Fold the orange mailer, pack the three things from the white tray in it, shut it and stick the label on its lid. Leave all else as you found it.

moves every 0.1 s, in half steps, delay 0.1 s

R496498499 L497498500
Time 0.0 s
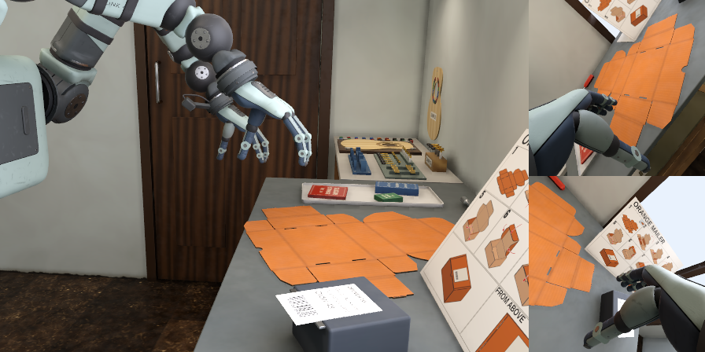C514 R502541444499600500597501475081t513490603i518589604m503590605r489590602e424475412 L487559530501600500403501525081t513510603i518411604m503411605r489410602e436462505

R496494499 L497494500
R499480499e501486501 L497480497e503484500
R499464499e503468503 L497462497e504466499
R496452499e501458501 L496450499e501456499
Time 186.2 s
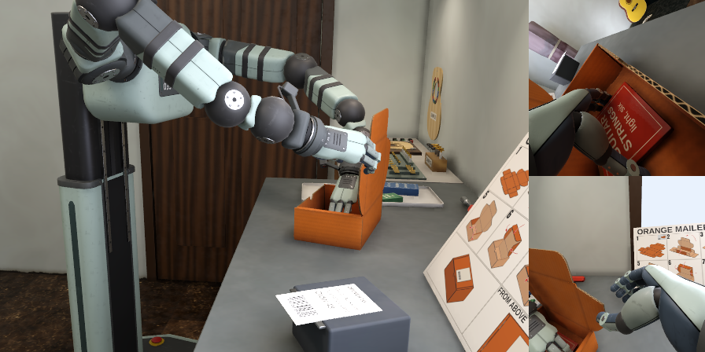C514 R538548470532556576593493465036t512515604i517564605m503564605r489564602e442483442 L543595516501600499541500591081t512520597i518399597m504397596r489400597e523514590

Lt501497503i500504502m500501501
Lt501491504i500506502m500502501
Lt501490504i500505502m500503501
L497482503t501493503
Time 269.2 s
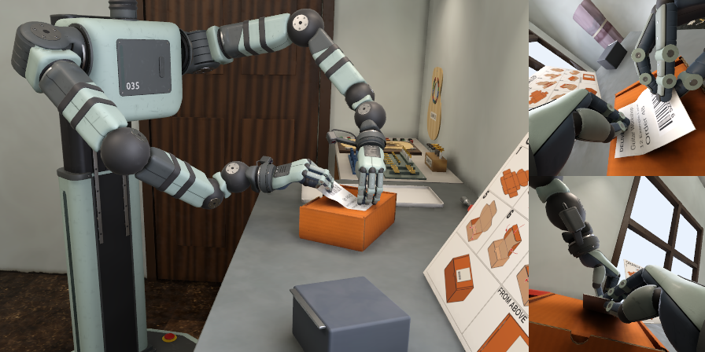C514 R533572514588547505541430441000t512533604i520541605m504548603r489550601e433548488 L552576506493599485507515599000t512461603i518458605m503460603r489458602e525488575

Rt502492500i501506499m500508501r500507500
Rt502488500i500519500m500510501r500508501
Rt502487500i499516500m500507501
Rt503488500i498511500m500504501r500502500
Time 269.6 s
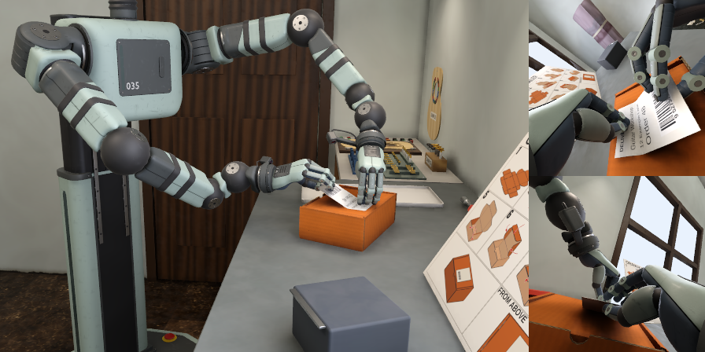C514 R533572514588547505541430441011t511527604i521546605m504555604r489556602e433548488 L552576505493599485507515599000t512461603i518458605m503461603r489458602e525488575

Ri498502500m499500501r500499500
R496500504t504495501i498499500r500498500
R487504507m500498500r500498500
R480508511t504498501m500497500
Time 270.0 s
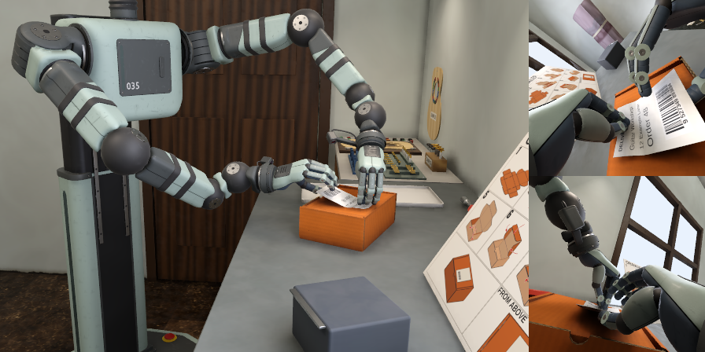C514 R533573514588547505541430441027t512517604i518556605m503558605r489558602e433548489 L552576506493599485507515599000t512461603i518458605m503461603r489458602e525488575

R471506514t504499501m500498500
R463502516t503500500
R462500506t499505500 L497514503
R466500505t498506500
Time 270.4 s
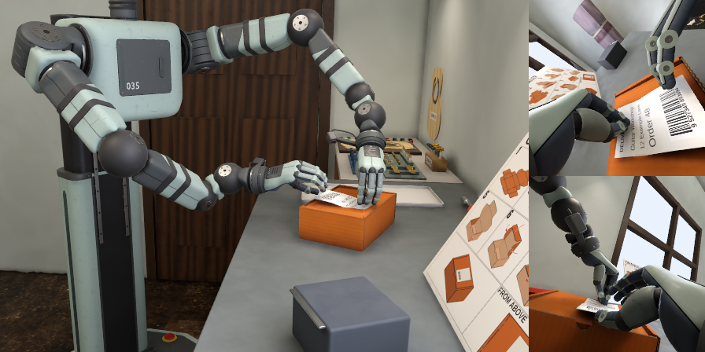C514 R527574517588547506541430441027t515517605i518556605m503556605r489557602e431550488 L552576506494599485507515599000t512460603i518458605m503461603r489458602e525488575

R479500501t498505500 L497516503
R493500501
hold
hold
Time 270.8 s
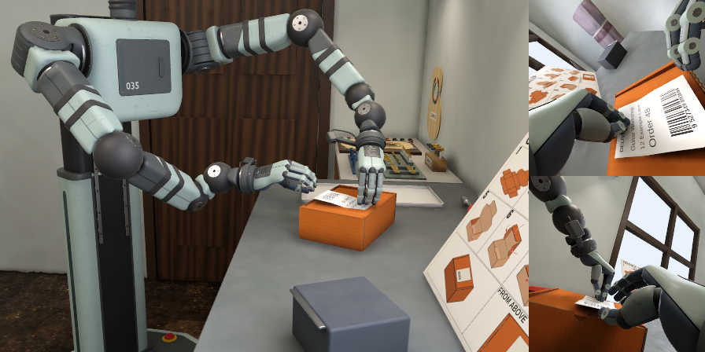C514 R523573518588547506541430441021t513522605i518556605m503556605r489557602e430550487 L552576506493599485507515599000t512460603i518458605m504461603r489458602e525488575

hold
hold
hold
R501500499
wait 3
R496496490491486514500t500504500i500496500m500497500r500497500
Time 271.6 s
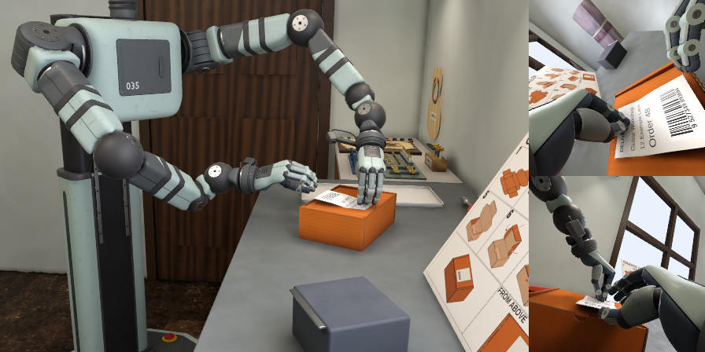C514 R524574518588547505541430441021t513522605i518556605m503556605r489557602e430550487 L552576506493599485507515599000t512460603i518458605m504461603r489458602e525488575

R492494480483474528500t500505500i500495500m500495500r500495500e479440412
R488492473482468534500t500505500i500495500e471424403
R486492477482468534500t500505500i500494500m500495500r500495500e469418413
R488492479481468535500t499505500i500494500m500495500r500495500e472416427
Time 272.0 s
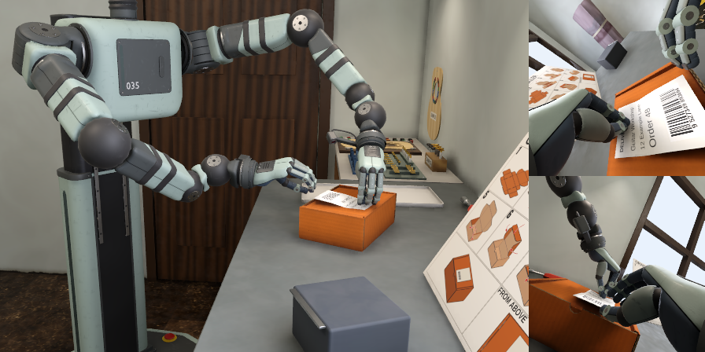C514 R522573515577562513561434456013t513526605i518552605m503552605r489553602e427539473 L552576505493599486506515599000t512460603i518458605m504461603r489458602e525488575

R489492480481468535500t499505500i500494500m500495500r500495500e477418444 L497516506t503485492i498512494
R489492480480468534500t500505500i500494500m500495500r500495500e484420460
R489494480480466534500t500506500i500495500m500495500r500495500e493422473 Lt503484492i498513494
R490496479480466536500m500497500r500495500e506422486
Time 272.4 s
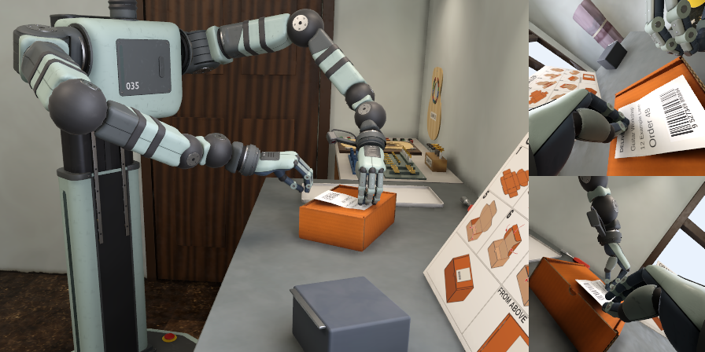C514 R519571510556581519583447482001t512532605i518545606m503547605r489547602e422522460 L552576505493599485507515599000t512461603i517457606m503461603r489458602e525488575

R493496479480468536500t500507498i500495498m500498499e514432497
R498498480480468536500t501513495i499492497m500496498e525436509
R502502479481470535500
R519508476484476527500t501504499i499496499m500499500
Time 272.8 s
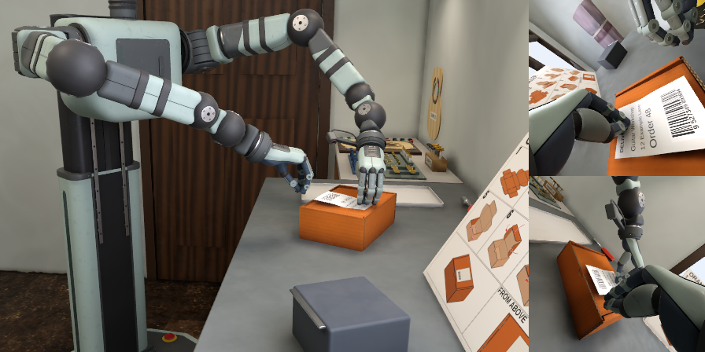C514 R517571505525596515595473515000t512537604i518543606m503543605r489542602e426503460 L552576505494599485506515599000t512460603i519459605m504461603r489458602e525488575

R534516478488482520500
R537524484
R531528489t501503499i500497499
R517534495t501503499i500498499
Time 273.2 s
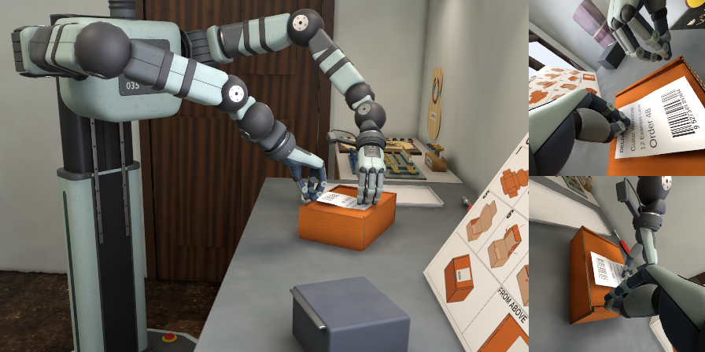C514 R523574501512599511595486527000t512536605i518543606m503543605r489542602e433502466 L552576505493599485507515599000t512460603i519459605m504461603r489458602e525488575

R504532499
R497528497499500501500t501504498i500497499m500499500
Rt501509496i499493497m501497499
R497526497t502515493i499490496m501495498 L497518503
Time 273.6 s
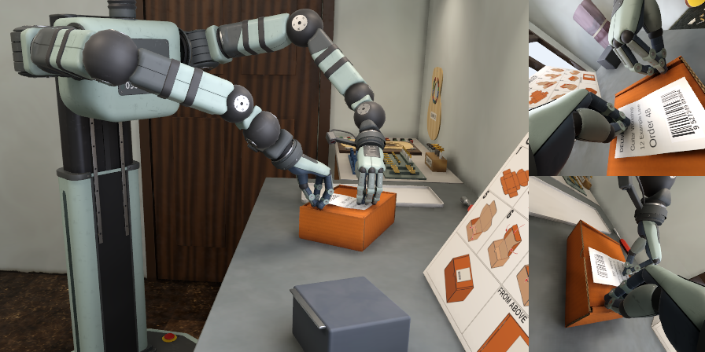C514 R525577501513599511595485527000t512537604i518543606m503543605r489542602e435504468 L552576506494599485506515599000t512460602i519459605m503461603r489458602e525488575

Rt503519492i498488495m501495498 L497520503i497511495
hold
Ri499489495 L496518507
L487510513
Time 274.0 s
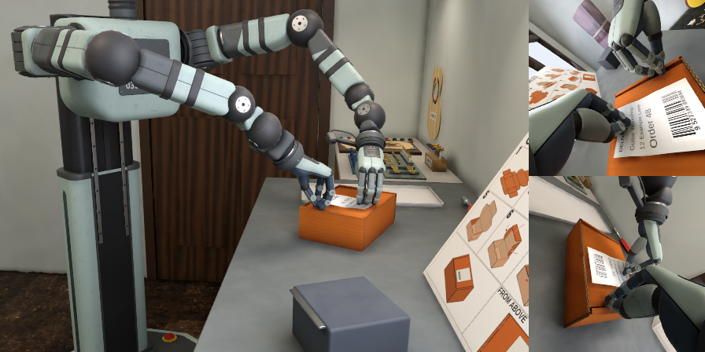C514 R526578500513599511595485527000t511538604i515543605m504540603r489542602e436505468 L552576506494599485507515599000t512460602i519459605m504461603r489458602e525488575

L474506519
R490522498 L466504522
Rt503517492i502488495 L464504523t502489495i497509496m500503499
L466504522m500503499
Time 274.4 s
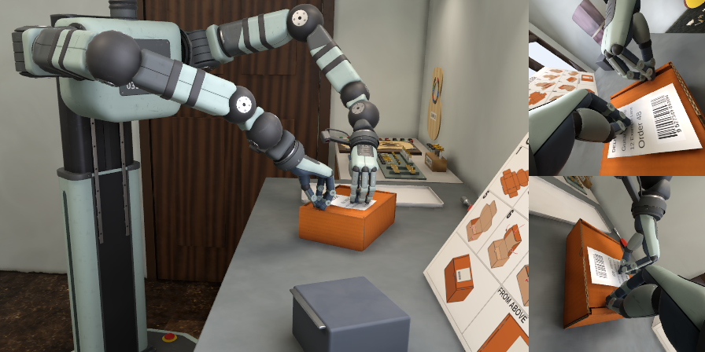C514 R526578500513599511595485527000t511538604i515543605m504539602r489542602e436505468 L548576508493599486506515599000t512460602i519459605m503460604r489458602e524484576

Rt503518492 L467506521t503485493i497511495m501504498
Ri502487495 L467506521
L466504522i499513494
L467504521
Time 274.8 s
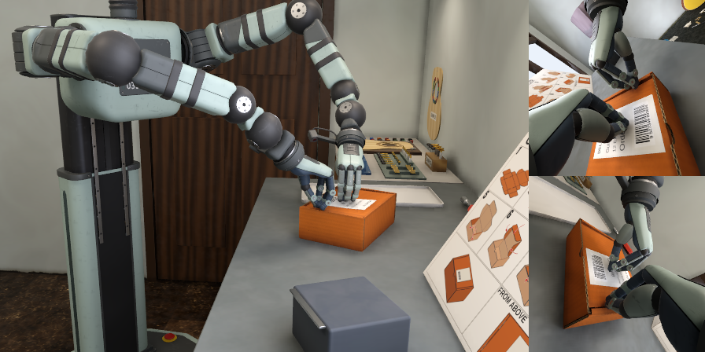C514 R526578500513599511595485527000t511538604i514543605m504539602r489542602e436505468 L541576513493599486506515599000t511460603i515456606m504460604r489458602e523479578

L467504521
L467504521
L469504519
L480504511i497512495
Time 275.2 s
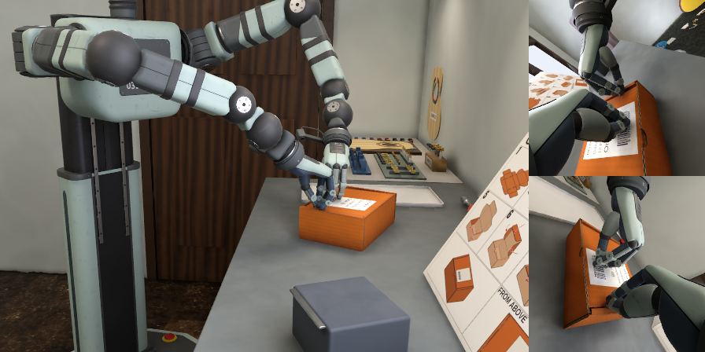C514 R526578500513599511595485527000t511538604i514543605m504540602r489542602e436505468 L535576517493599486506515599000t512459602i519459605m504460604r489458602e523476579

Lt502488495i497510496m500504499
L496504501t500500499i498503499m499500500
Lt500504500i499499500m499499501
Lt500503500
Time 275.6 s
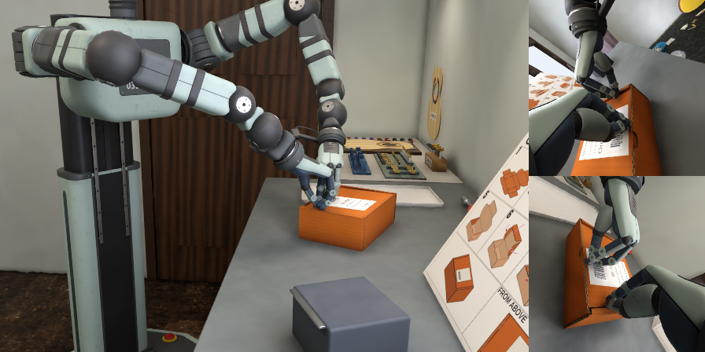C514 R526578500513599511595485527000t511538604i514543605m504540602r489542602e436505468 L532576518493599486506515599000t511461603i518458605m503460604r489458602e522475580

Lt500501500i501501500
R489516497 L500498503m499498502
R482490490 L510472510
R475462483 L522444520t500501500m499498501
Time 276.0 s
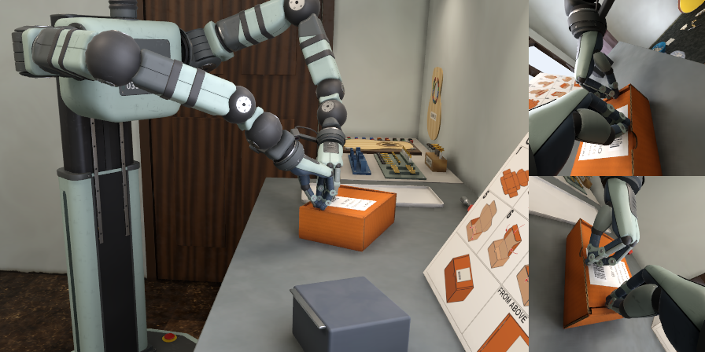C514 R526578500513599511595485527000t511538604i514543606m504540603r489542602e436504468 L532576518493599486506514599000t511462602i519459605m503460604r489458602e522475580

R469442477t503509496i502494498m500503501r500505501e469468474 L536436529t499507500i501496501m499494501r500495501
R461444474t502491500i503507500m499514501r500515501e460472470 L546444536t499517501i501486502m499486501r500490500
R461450471t502478501i501519500m499518501r500519501 L556452541t500523501i501481501m499482501r500481501
R464456471t501478501i501518500m500520501r500515500 L560456539i500480500m500484500r501485500
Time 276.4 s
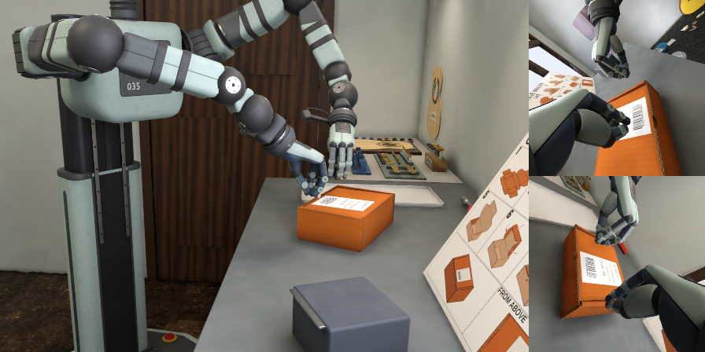C514 R520568495512599510595486527000t511537604i516544606m504545605r489547603e429498462 L540565524493599486506514599000t511468603i520456606m502453606r489454603e520468588

R465458470i501516500m500512500r500508499 L562458538m501489500r501491499
R464462471t500493500r500505499 L555462536t501504500i498493498r500494499
R475476483 L531476523m501497499
L507490507t501500501
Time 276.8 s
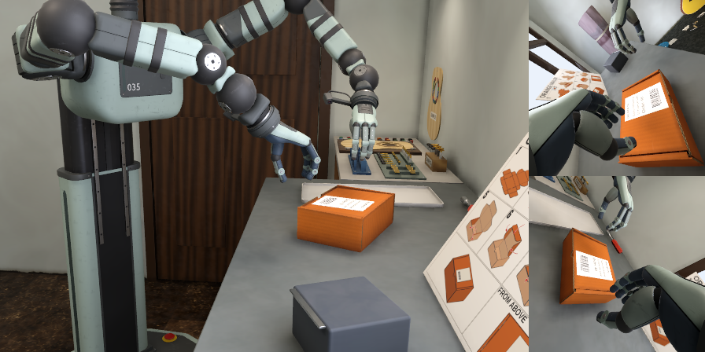C514 R513559489512599511595486527034t512516605i517563606m503563605r489562602e420491458 L554556533492599486506514599036t511485603i520437606m502437606r490439602e521467596

Lr500499500
R499500499 Lt501499501i499500500m501501500
Lm501501500
hold
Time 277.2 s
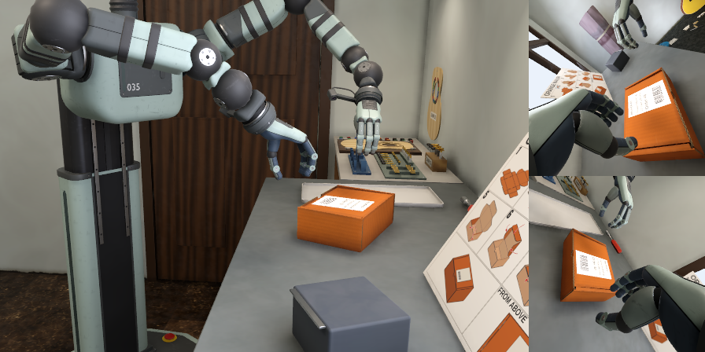C514 R512558488511599511595486527036t512515605i518564606m503564605r489564602e419491457 L555555534492599486506514599037t512485604i518436605m503436605r489436602e521467597

R496498501
R496498501
R496498501
hold
L497500500
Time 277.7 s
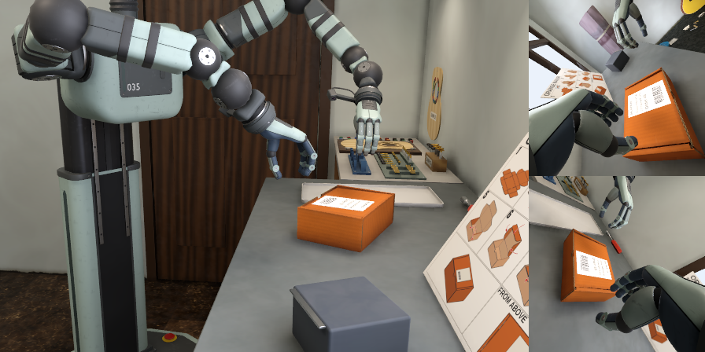C514 R512558488511599511595486527036t512515605i518564606m503564605r489564602e419491457 L555555534493599486506514599036t512485605i517436605m504437605r489436602e521467596

hold
hold
hold
hold
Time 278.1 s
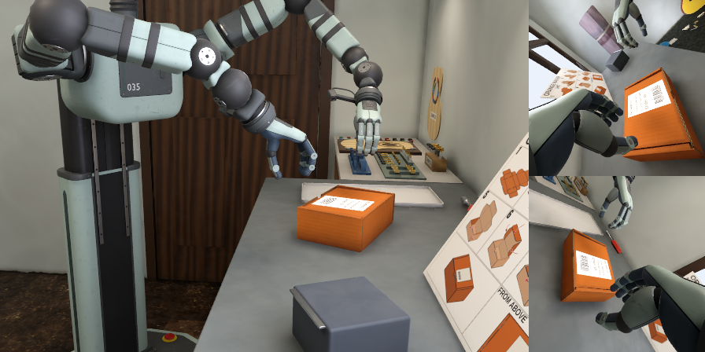C514 R512558488511599511595486527036t512515605i518564606m503564605r489564602e419490457 L555555534493599486506514599036t512485605i517436605m504437605r489436602e521467596

hold
hold
hold
hold
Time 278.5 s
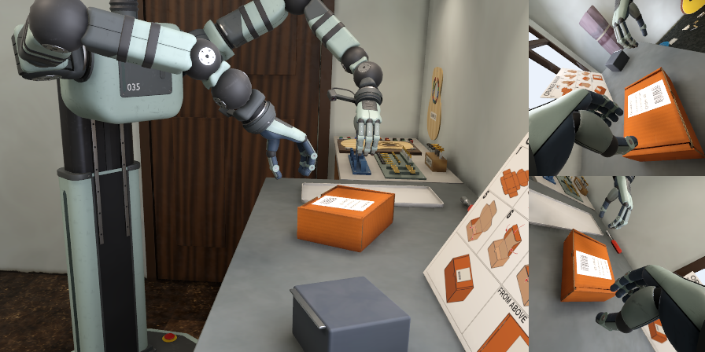C514 R512558488511599511595486527036t512515605i518564606m503564605r489564602e419491457 L555555534493599486506514599036t512485605i517436605m504437605r489436602e521467596

done
